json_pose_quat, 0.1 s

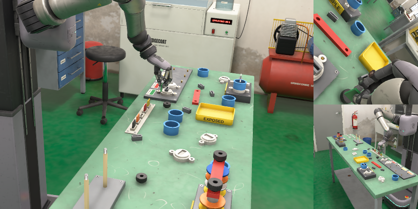R 449 36 84, 2 -1 -100, 99 -12 2, 0, tips 12 34 104, 19 45 105, 5 46 105, -8 34 49. Base. Camera 552 -1277 576, -8 91 -40, 99 12 6
{"arm": {"position": [0.449, 0.036, 0.084], "rotation": [0.012, 0.750, 0.661, 0.004], "gripper": 0.000, "thumb": [0.012, 0.034, 0.104], "index": [0.019, 0.045, 0.105], "middle": [0.005, 0.046, 0.105], "ring": [-0.008, 0.034, 0.049]}, "base": [0.000, 0.000, 0.000]}

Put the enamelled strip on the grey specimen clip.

{"arm": {"position": [0.462, 0.104, 0.085], "rotation": [0.013, 0.749, 0.662, 0.010], "thumb": [0.015, 0.050, 0.098], "index": [0.018, 0.036, 0.102], "middle": [0.004, 0.038, 0.101], "ring": [-0.008, 0.035, 0.047]}}
